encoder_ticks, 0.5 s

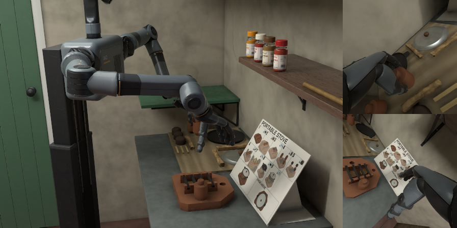R joints 59 76 -61 91 110 -52 -35, 631 -292 315, 0 0 -100, 58 81 0, 96, tips 17 -13 122, 29 106 123, 6 107 125, -18 107 121. L joints 20 101 -81 120 -9 -35 122, 403 419 133, 0 0 -100, -94 -35 0, 46, tips 16 -15 123, 26 -77 125, 6 -77 125, -13 -42 57. Torso joints 816. Base. Camera 888 -1569 845, -29 91 -31, 96 29 -3
2718,2908,1360,3081,3297,1454,1651,96,17,-13,122,29,106,123,6,107,125,-18,107,121,2274,3192,1132,3414,1946,1649,3441,46,16,-15,123,26,-77,125,6,-77,125,-13,-42,57,816,0,0,2048

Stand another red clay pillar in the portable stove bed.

2719,2910,1361,3082,3298,1452,1652,96,17,-13,122,29,106,124,6,107,125,-18,107,121,2402,3042,1120,3466,2087,1500,3248,31,19,-44,116,25,-62,123,6,-62,120,-13,-41,58,814,0,0,2048
